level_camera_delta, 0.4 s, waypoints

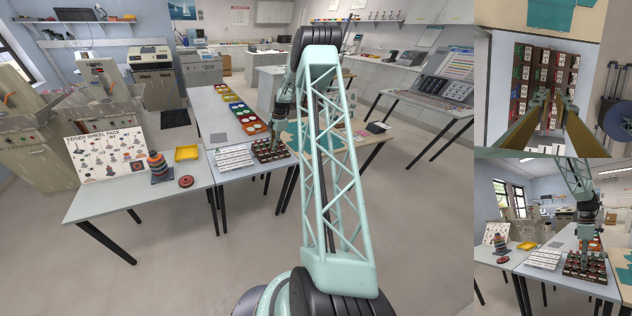R 269 702 948, 0 100 0, 33 0 -94, 18. Camera 786, 0 65 76, 100 0 0

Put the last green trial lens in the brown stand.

R460461496
